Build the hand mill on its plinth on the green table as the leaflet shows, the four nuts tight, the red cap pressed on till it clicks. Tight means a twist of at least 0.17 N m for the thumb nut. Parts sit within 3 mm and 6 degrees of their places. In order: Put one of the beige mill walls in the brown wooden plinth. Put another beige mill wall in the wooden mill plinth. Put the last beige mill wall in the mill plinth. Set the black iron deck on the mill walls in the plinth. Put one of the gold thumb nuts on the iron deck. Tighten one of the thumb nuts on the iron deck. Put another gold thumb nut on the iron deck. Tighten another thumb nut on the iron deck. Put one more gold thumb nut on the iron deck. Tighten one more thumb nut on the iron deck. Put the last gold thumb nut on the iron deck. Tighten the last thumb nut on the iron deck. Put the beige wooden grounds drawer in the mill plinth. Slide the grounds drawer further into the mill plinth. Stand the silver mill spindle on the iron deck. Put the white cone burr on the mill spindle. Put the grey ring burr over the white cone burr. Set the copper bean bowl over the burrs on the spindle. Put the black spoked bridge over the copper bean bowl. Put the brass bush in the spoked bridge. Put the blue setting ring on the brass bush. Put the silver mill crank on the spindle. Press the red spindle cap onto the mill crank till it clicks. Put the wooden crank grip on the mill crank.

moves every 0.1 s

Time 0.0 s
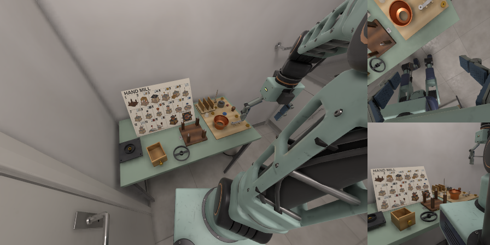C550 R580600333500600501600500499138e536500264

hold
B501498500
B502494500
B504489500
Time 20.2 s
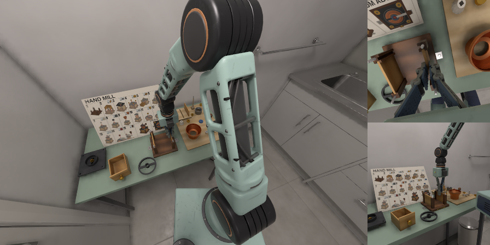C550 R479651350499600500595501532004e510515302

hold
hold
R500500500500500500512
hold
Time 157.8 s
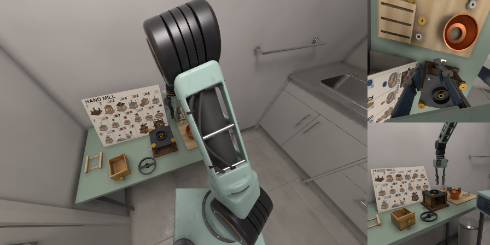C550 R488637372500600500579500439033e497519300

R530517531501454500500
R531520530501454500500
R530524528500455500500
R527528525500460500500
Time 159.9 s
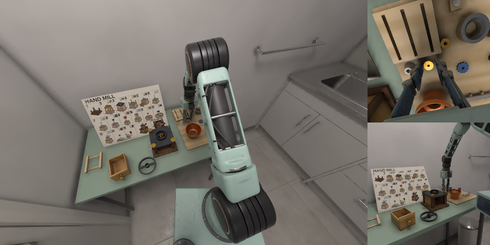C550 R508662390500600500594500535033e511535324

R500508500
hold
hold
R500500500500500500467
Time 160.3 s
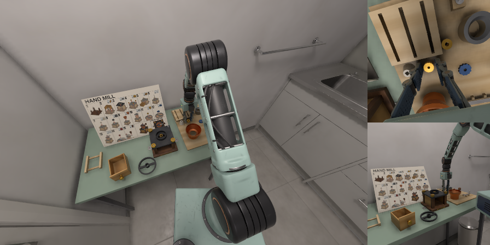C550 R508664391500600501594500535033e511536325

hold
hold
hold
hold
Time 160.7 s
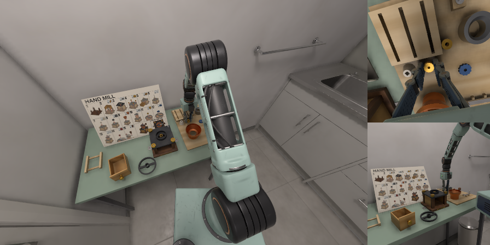C550 R508664390500600501594500535023e511536325

hold
hold
hold
R500499500
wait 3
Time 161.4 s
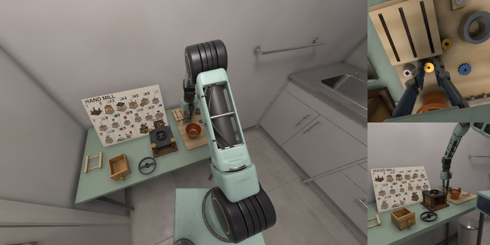C550 R508664390500600501594500535023e511536325

R500492500500499500500
R499483499500496500500
R495475495500484500500
R490473491500470500500
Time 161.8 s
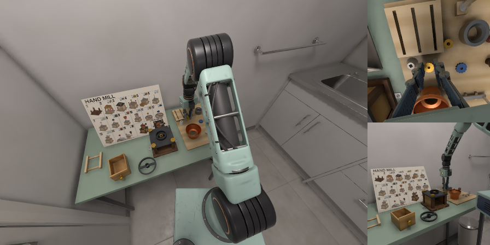C550 R506656389500600501586499551023e512532322

R487475489500461500500
R486479488499457500500
R485484487499456500500
R485486488500455500500e505489491
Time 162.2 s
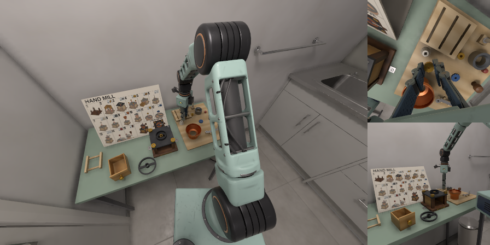C550 R500648384500600501538499592023e516525317

R485487487500455500500
R485488487499456500500
R486489487499455500500
R486490487500455500500
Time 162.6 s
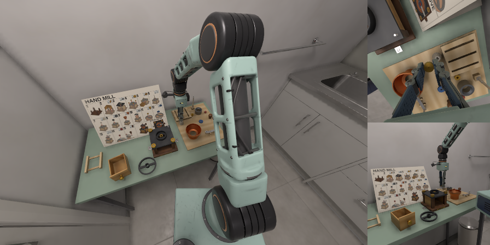C550 R494643378500600500472500596023e519522313

R486490488500456500500
R485491487500455500500
R486492487500455500500
R486492487500455500500
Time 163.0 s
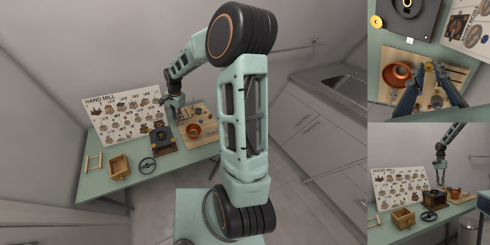C550 R488639373500600501418500558023e522519311

R486494487499456500500
R486495488499455500500
R486495488500455500500
R486496487500455501500
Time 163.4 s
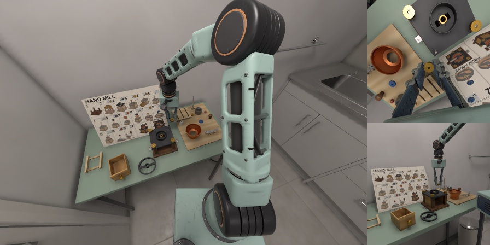C550 R481637367500600501400501493023e525518310

R487498487500456501500e503500500
R487501489499458500500e503502502
R489504491500466500500e506505507
R493507494500478500500e509507509
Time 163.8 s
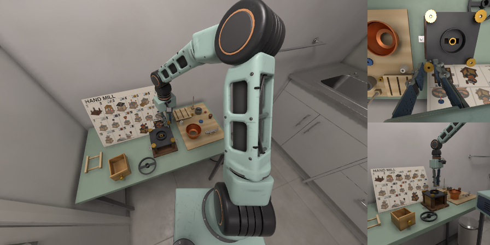C550 R476638363501600500419501441023e527519312

R497505497500489501500e507505506
Re503502502
hold
hold
R500500500
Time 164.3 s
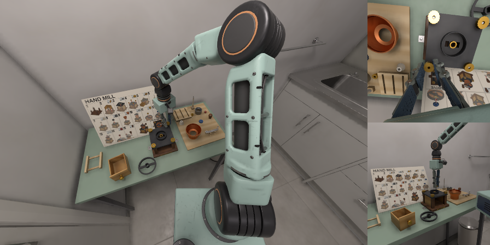C550 R476639362500600500423500437023e529520313

R500502500500500499500e503503504
R500504500e505506507
R500507500e504506507
R500508500
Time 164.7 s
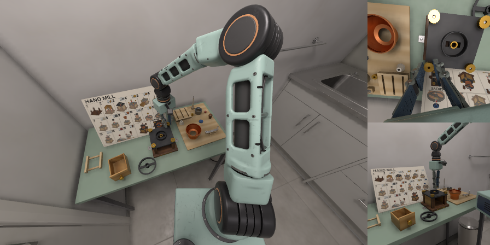C550 R476641362501600500423501436023e530522315

R500507500
R500504500
hold
hold
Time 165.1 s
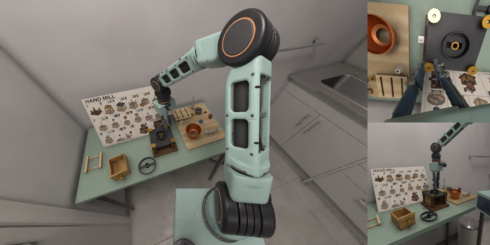C550 R476643362501600500423501437023e530523316

hold
R500499500501512500500
R500499500501525500500
R499499500500540500500
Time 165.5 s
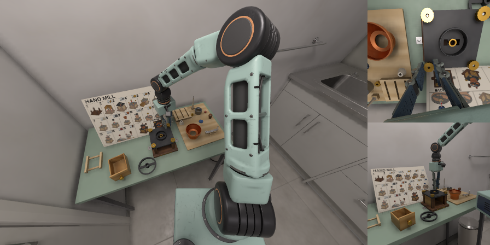C550 R476643362500600501412501452023e529522315

R499499500500550500500
R499499500501555500500
R499499501501556500500
R499499501500556500500
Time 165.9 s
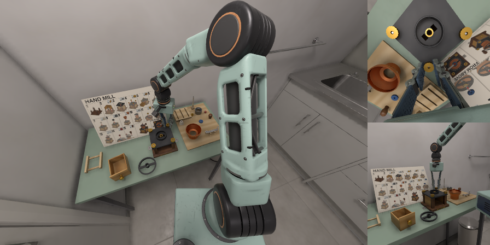C550 R476643362500600501402500518023e522520312

R499499501500556500500
R500499501500557500500
R500499501501557500500
R500499501501557500500
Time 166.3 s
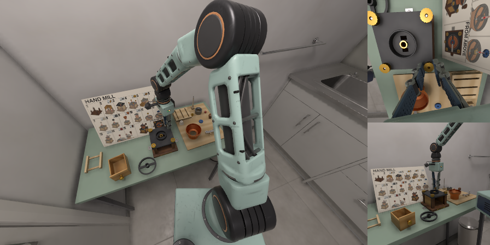C550 R475643363500600500448500586023e516518308

R500499501500556500500
R500499501500556500500
R500499501500556500500
R500499501501556500500
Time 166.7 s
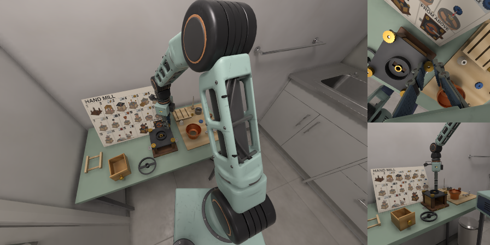C550 R475642363500600500540500592022e510517305

R500499501501556500500
R500499501500557500500
R500499501501557500500
R501499501501556500500
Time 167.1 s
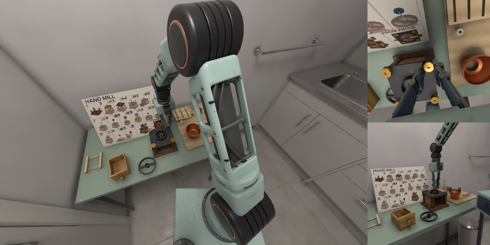C550 R475642363500600501595500531022e504517302

R501499501501556500500
R501499501501556500500
R501499501501556500500
R501499501501556500500
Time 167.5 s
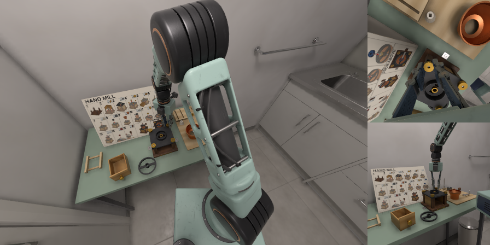C550 R476642363500600501591500459022e498518299

R501499501501557500500e483503491
R501499500501556500500
R501499500501556500500
R501499500501556500500
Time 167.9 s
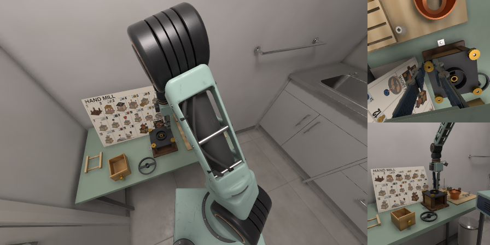C550 R476642363500600500520500402022e492519296

R501499500501557500500
R501499500501557500500
R501499499501557500500
R500499499500556500500
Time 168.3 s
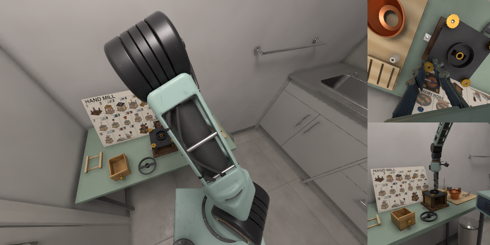C550 R476642363499600500440500420022e485521292

R500499499500555500500
R500499499500545500500
R500499499500532500500
R500499499500517500500
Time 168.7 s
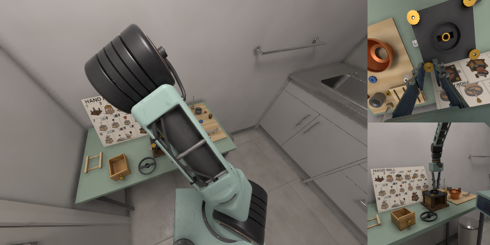C550 R476642363499600501403499475022e479524290

hold
hold
R500499500500500500514
hold
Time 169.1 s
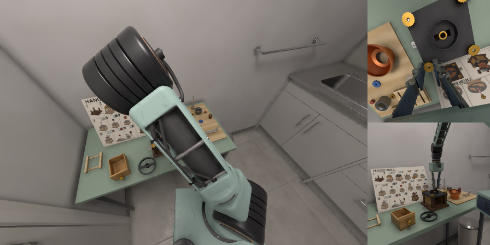C550 R476642363499600501402499480022e479524289

hold
hold
R500500499500498499500
R500500499500488500500
